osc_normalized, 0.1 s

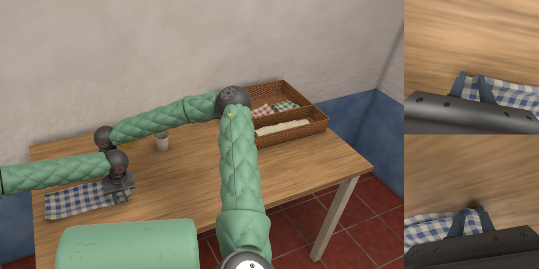R 797 -131 13, -5 3 -100, -15 -99 -2, 31. L 674 -126 13, 5 2 -100, 15 99 2, 30. Base. Camera -189 37 1019, 67 -40 -63, -48 -87 4

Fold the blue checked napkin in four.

[0.001, 0.012, 0.001, 0.004, 0.008, 0.000, 0.54, 0.002, 0.009, 0.000, 0.010, 0.005, 0.001, 0.58, 0.000, 0.000, 0.000]
